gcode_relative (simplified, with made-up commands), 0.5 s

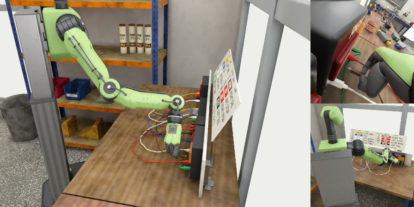R 403 -629 37, 6 -8 -99, -61 -80 3, 0, tips 17 39 107, 19 54 109, 7 45 63, -10 43 56. Base. Camera 20 -1395 697, 31 84 -44, 94 -35 0

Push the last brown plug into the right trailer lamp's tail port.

G91 G1 X-0.2 Y1.2 Z0.8 A-0.2 B-0.2 C0.6 S0.0
M100 (base) -0.2 0.0 -0.1
